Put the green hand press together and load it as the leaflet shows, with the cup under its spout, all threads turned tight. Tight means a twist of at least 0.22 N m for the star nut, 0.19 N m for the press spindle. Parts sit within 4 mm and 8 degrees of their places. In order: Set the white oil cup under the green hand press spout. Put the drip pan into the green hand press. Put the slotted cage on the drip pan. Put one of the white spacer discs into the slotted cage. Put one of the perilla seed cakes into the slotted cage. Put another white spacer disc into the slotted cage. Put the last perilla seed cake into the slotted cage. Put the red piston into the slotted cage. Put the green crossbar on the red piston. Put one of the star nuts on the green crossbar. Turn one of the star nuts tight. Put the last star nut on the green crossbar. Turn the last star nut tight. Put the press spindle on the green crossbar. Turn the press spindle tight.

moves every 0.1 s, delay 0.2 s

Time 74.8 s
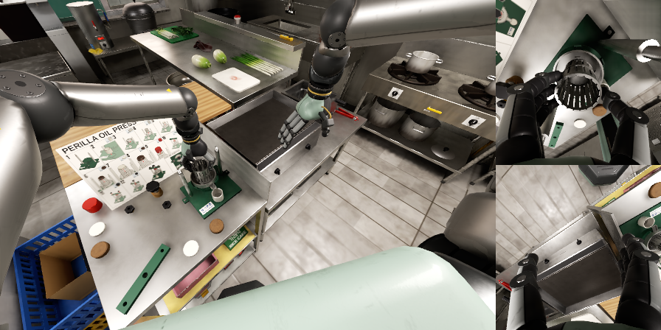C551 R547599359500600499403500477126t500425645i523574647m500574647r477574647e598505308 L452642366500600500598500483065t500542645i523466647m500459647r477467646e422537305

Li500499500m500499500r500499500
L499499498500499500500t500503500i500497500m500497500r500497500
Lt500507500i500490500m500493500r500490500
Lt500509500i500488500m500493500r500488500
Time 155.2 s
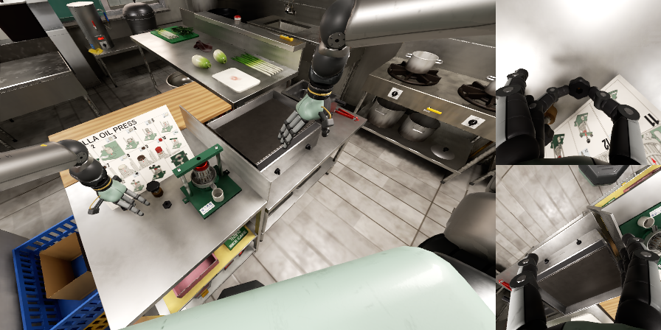C551 R547599359500600499403500477126t500425645i523574647m500574647r477574647e598505309 L376667337500600500402500520026t500524644i523420644m500480645r477419644e372554274

hold
Lr500503501
hold
L501496499
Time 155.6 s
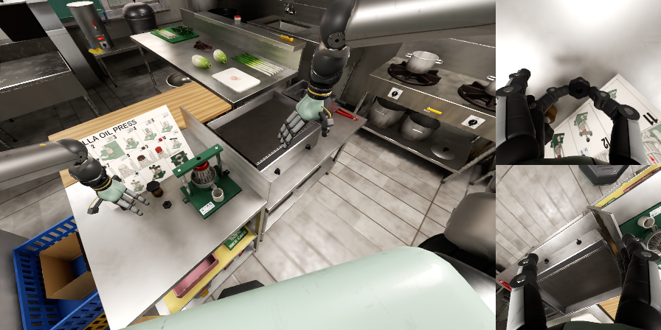C551 R547599359500600499403500477126t500425645i523574647m500574647r477574647e598505309 L376667336500600500402500520026t500524644i523422645m500480645r477421645e372554274

L501490499e501493503
L502479500500497500500
L507466501500493500500
L514456503500486500500
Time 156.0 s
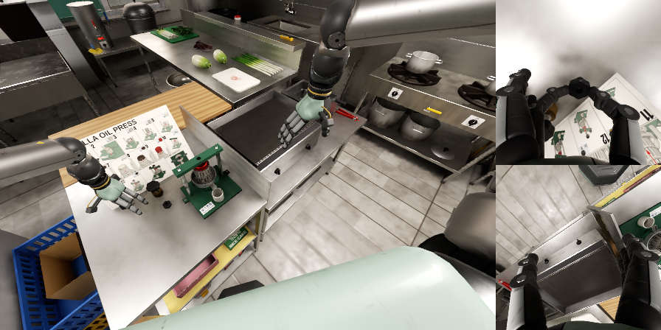C551 R547599359500600499403500477126t500425645i523574647m500574647r477574647e598505309 L376662336500600500402500518026t500524644i523422645m500480645r477422645e372551273

L523450505500477501500
L530449507500470501500
L533454508500466500500e509481509
L531463508500468500500e513479513
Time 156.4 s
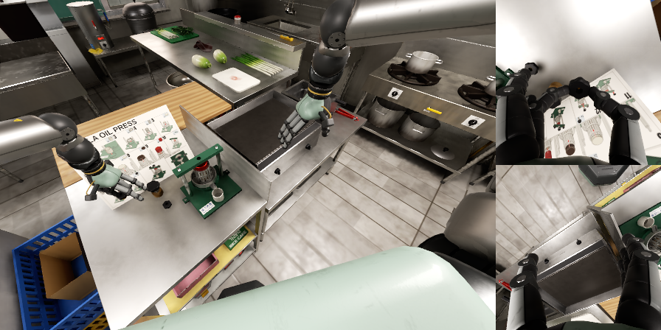C551 R547599359500600499403500477126t500425645i523574647m500574647r477574647e598505309 L385642339499600501401499486026t500524644i523422645m500480645r477422645e371543272

L524474506500475500500e512484512
L523478505500476500500e512485511
L525476505500473500500e515481512
L531473507500468500500e519477514
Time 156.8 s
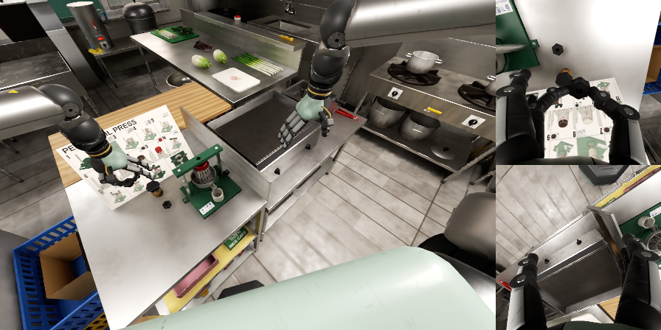C551 R547599359500600499403500477126t500425645i523574647m500574647r477574647e598505309 L397629342499600501416500446026t500524644i523422645m500480645r477422645e375535275

L537471509500464500500e523476516
L542473510500462500500e526478518
L542478510500462500500e527482518
L538485509500466500500e524490517
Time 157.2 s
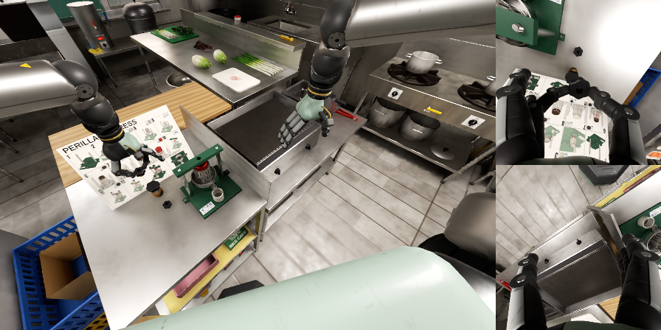C551 R547599359500600499403500477126t500425645i523574647m500574647r477574647e598505309 L412617346499600500454500411026t500524644i523422645m500480645r477422645e384525281

L529492506500474500500e521493514
L525497505500479500500e519495512
L525499505501480500500e518500513
L525501505501480499500
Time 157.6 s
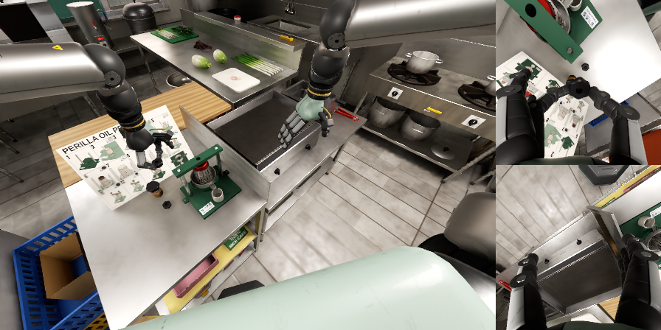C551 R547600359500600499403500477126t500425645i523574647m500574647r477574647e598505309 L426613349499600500495500400026t500524644i523422645m500480645r477422645e394520287

L523503505501482499500
L517504503500487500500
L509505501500493500500
L504503500501497500500
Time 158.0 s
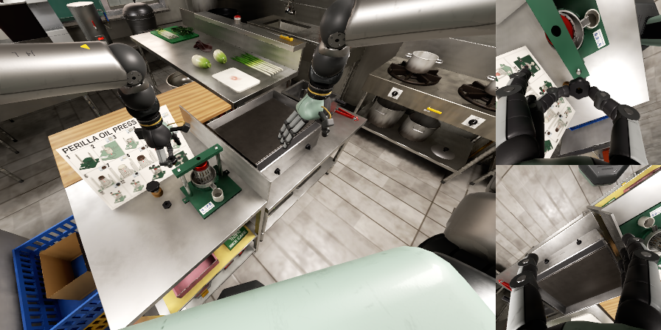C551 R547599359500600499403500477126t500425645i523574647m500574647r477574647e598505308 L436614352500600500521500402026t500524644i523422645m500480645r477422645e399523291

L501501498
L499500498500500500500
hold
hold
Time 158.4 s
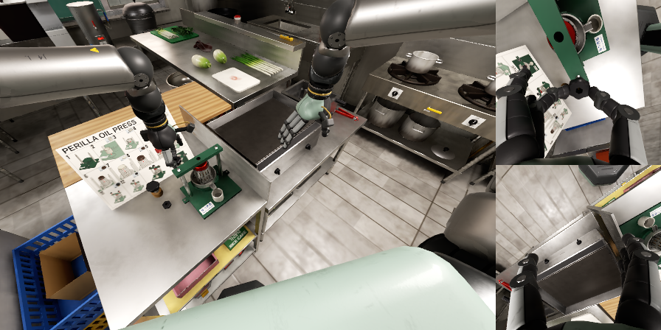C551 R547599359500600499403500477126t500425645i523574647m500574647r477574647e598505309 L437615352500600500524500403026t500524644i523422645m500480645r477422645e399524292

L499502498500495500500
L499504498500490500500
L498508498500487500500
L498511498500485500500
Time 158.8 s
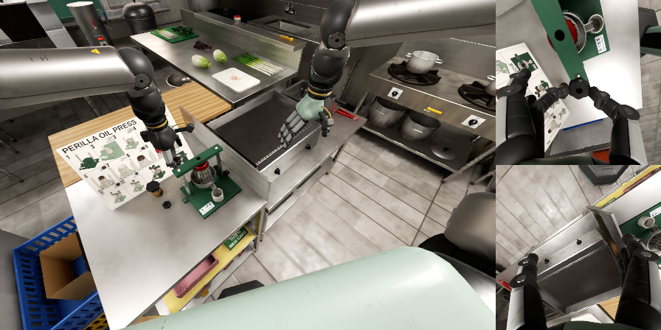C551 R547599359500600499403500477126t500425645i523574647m500574647r477574647e598505308 L437617352500600500531500405026t500524644i523422645m500480645r477422645e399525292

L499511498500489500500
L499510498501495500500
L499508498501498500500
L500506498e503503503
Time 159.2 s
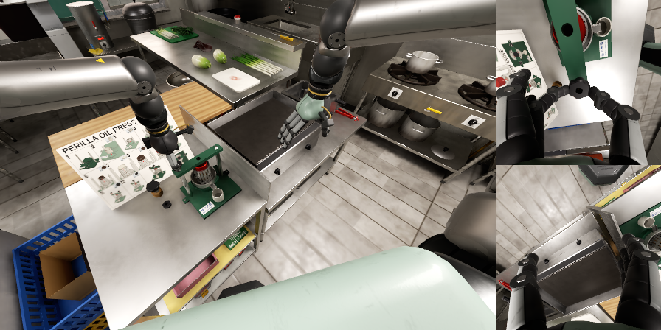C551 R547599359500600499403500477126t500425645i523574647m500574647r477574647e598505308 L437622352500600500546500411026t500524644i523422645m500480645r477422645e398529293

Le504499502
L501500499
hold
hold
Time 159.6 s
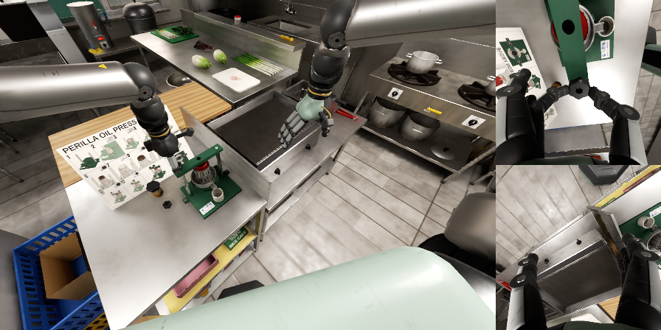C551 R547599359500600499403500477126t500425645i523574647m500574647r477574647e598505309 L436623352500600500547501412026t500524644i523422645m500480645r477422645e398529293

L501500499500524500500
L501500500499549499500
L501500501499557499500e511487502
L502499500500558500500
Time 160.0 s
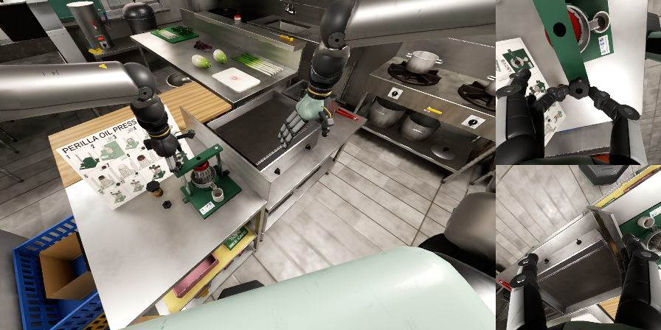C551 R547599359500600499403500477126t500425645i523574647m500574647r477574647e598505309 L436623352500600500513500401026t500524644i523422645m500480645r477422645e399527293

L502499500500558500500
L502500500499558499500
L502499500499558499500e514487502
L503499499500558500500
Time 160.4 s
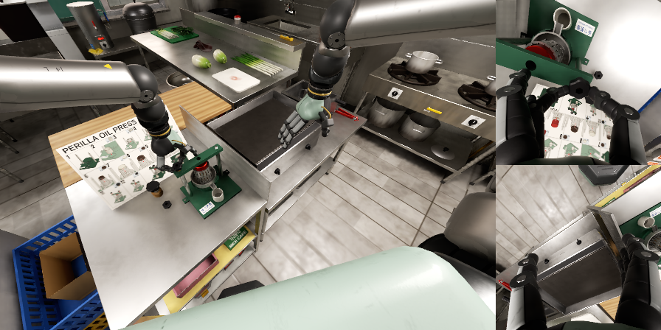C551 R547599359500600499403500477126t500425645i523574647m500574647r477574647e598505309 L437623353500600500431500427026t500524644i523422645m500480645r477422645e403522293

L503500499500558500500e507497502
L502499498500557500500e501505503
L502499498500557499500e500505503
L502500498499557500500
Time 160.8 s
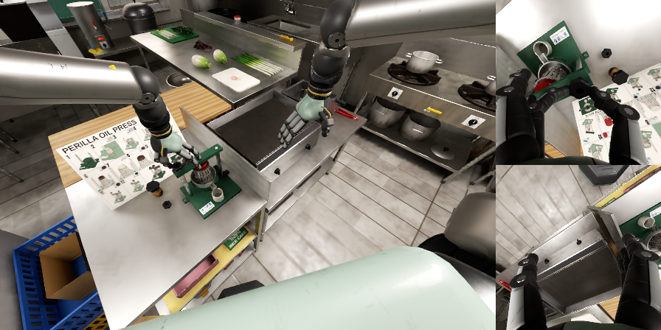C551 R547599359500600499403500477126t500425645i523574647m500574647r477574647e598505309 L438623353500600500400500507026t500524644i523422645m500481645r477422645e405519293

L502499497500557500500e503502502
L502499497500558500500e499506502
L501500497500557499500
L501500497500558499500e503499501
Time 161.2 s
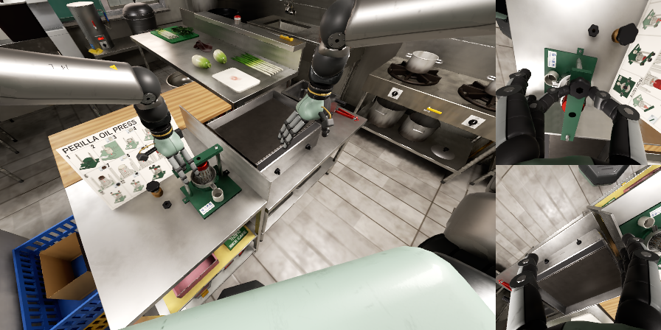C551 R547599359500600499403500477126t500425645i523574647m500574647r477574647e598505309 L438623352499600500441500581026t500524644i523422645m500481645r477422645e405519293

L500499497500558500500e503500501
L500499497500557500500e501502502
L500500498500556500500
L499500498499556499500e504497501
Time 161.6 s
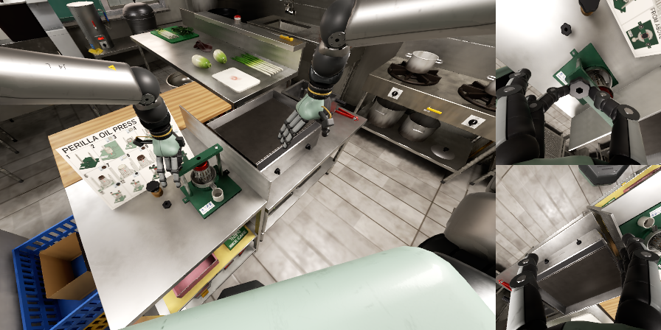C551 R547599359500600499403500477126t500425645i523574647m500574647r477574647e598505309 L438623351499600500525500597026t500524644i523422645m500481645r477422645e405518293

L499499498499555499500e504499501
L499499498500554499500e501501501
L499499499500554499500
L499500499500555500500e503499501
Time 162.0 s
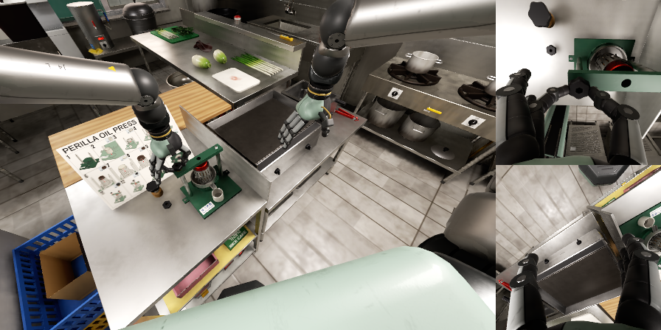C551 R547599359500600499403500477126t500425645i523574647m500574647r477574647e598505309 L438623351500600500589500546026t500524644i523422645m500480646r477422645e406516292

L499499499500557500500
L499499500500556499500e507496501
L500500500500548499500e504499501
L500499500500535499500t500480492m500532484e501503502
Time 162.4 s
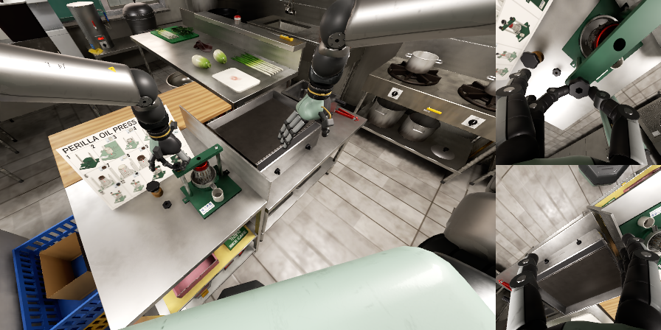C551 R547599359500600499403500477126t500425645i523574647m500574647r477574647e598505309 L437623351500600500593500464026t500524644i523422645m500480646r477422645e408514292

L500499499500520500500t500491497m500516494
Lt500501500m500500501
Lm500499500
L501500499500498500500
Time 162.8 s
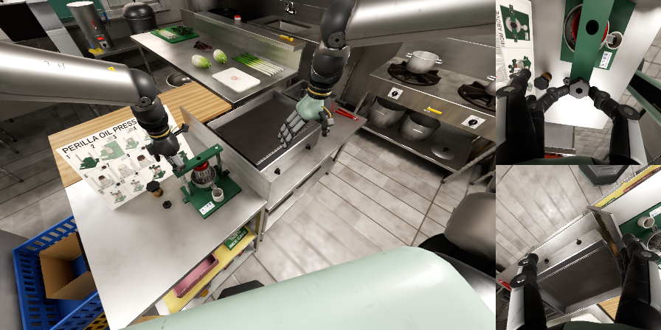C551 R547599359500600499403500477126t500425645i523574647m500574647r477574647e598505309 L437623351499600500575501434028t500524644i523422645m500479646r477422645e408513292

L501500499500482500500t500501500
L501500500500459500500t500502500m500500499e488520504
L500500500500446500500t500504500m500498500
L499500498500443500500t500503500
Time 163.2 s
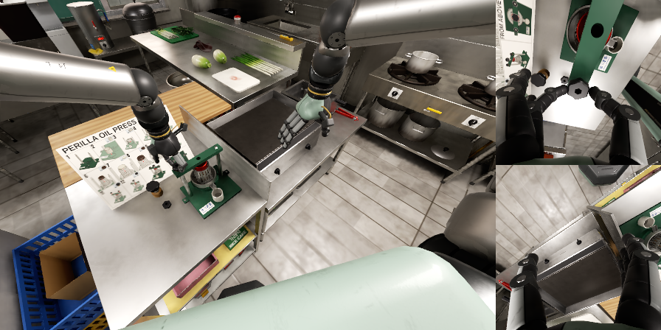C551 R547599359500600499403500477126t500425645i523574647m500574647r477574647e598505309 L437623352499600500591501460032t500526644i523422645m500476646r477422645e405517292

L500499498501444500500t500501500m500499500
L500499498501443501500i500492496m500498500r500492496
L500499498500443501500t500501500i500486492m500498500r500487493
L501499499500443500500i500486492m500498500r500483491e499510503
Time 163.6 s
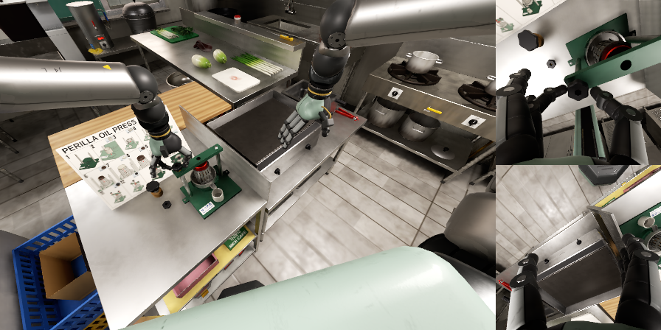C551 R547599359500600499403500477126t500425645i523574647m500574647r477574647e598505308 L437623352500600500590500544036t500528644i523421645m500475646r477421645e401524293

L500500499500443500500i500487491r500484490
L500500498500444501500t500501501i500489492r500488491
L500500498500444501500i500490493r500493494e501506503
L500499499501443501500r500496496e504498502
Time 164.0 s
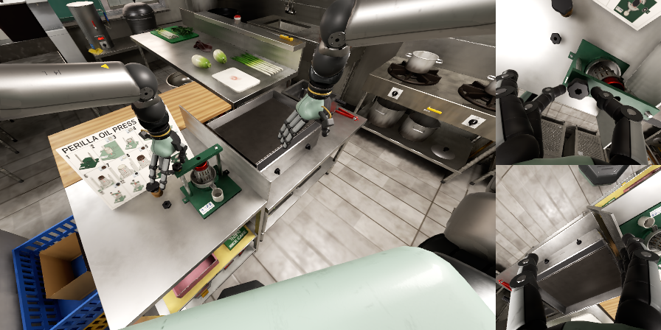C551 R547599359500600499403500477126t500425645i523574647m500574647r477574647e598505308 L437623351500600500525500597038t500529644i523405635m500473646r477402633e399529293

L501498499501444501500i500496497m500499500e503500502
L501499498500444500500r500496496e503501502
L500500499500443500500e502503502
L500499499501444500500e503500502
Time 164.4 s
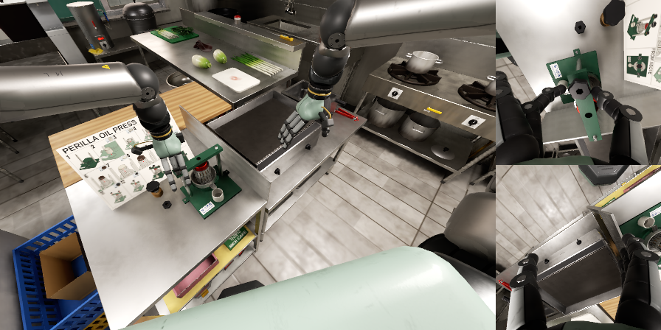C551 R547600359500600499403500477126t500425645i523574647m500574647r477574647e598505309 L438624352500600500442500581040t500530645i523397629m500472646r477402633e399529294

L499499499501444501500r500493494e502500501
L499499499500443501500e503501502
L500500499500443500500r500496496e502503502
L500499499501443500500e502500501
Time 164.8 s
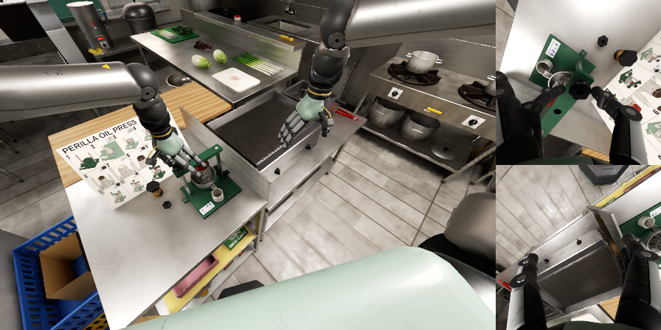C551 R547599359500600499403500477126t500425645i523574647m500574647r477574647e598505309 L438623352499600500400499509040t500530645i523397629m500472646r477399631e399529294

L499499499501443500500e502500501
L499499499500443500500r500496497e503500502
L499499498500443500500r500496496e502501502
L499499498501445501500t500499500r500496496e502502502
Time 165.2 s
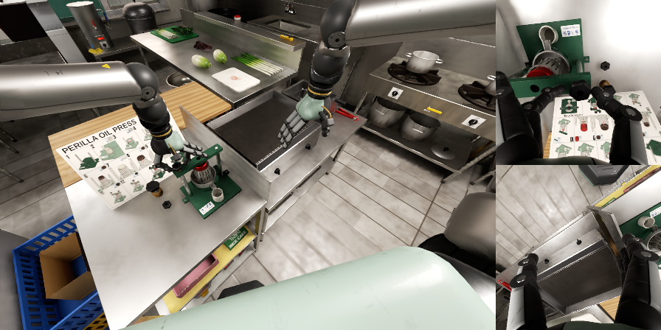C551 R547599359500600499403500477126t500425645i523574647m500574647r477574647e598505308 L438623352500600500429500429040t500530645i523397629m500472646r477401633e399528294

L499500498500461501500t500495500m500503501
L500500499500482500500m500504501r500497497
L500499499t500495500m500505500
Lt500499500m500506500
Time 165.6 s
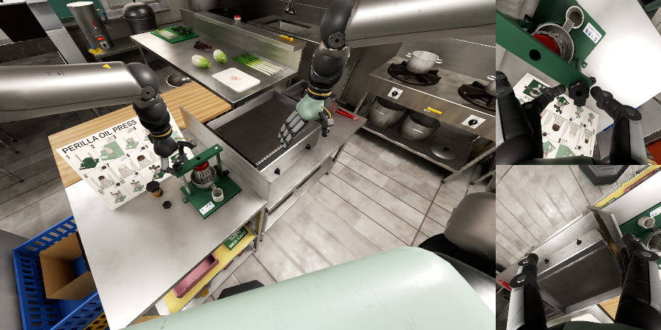C551 R547599359500600499403500477126t500425645i523574647m500574647r477574647e598505308 L438624352499600500480500402036t500527645i523397629m500474647r477401633e399529294

L499499498500500500500t500496499m500506498r500496497
L500499499t500488496i500503502m500517494r500499499
Lt500483494i500507506m500522491r500503502
L499499499500517500500t500486495m500518493r500507505
